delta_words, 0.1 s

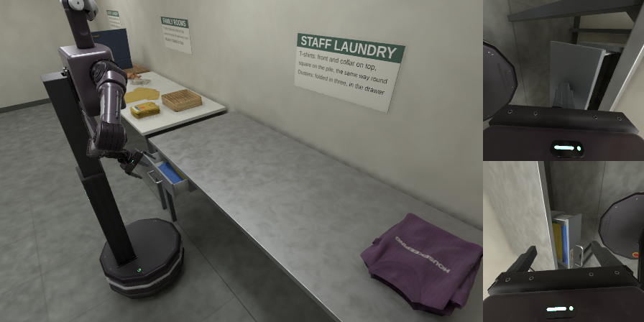R -518 766 1174, 44 76 48, -59 64 -49, 110. L -663 970 1515, 62 70 36, 56 -71 43, 0. Base. Camera 1693, -2 54 84, 100 4 0

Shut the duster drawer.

R right 0 L right 16 up 1 away 12 tipaway 0 B500500500
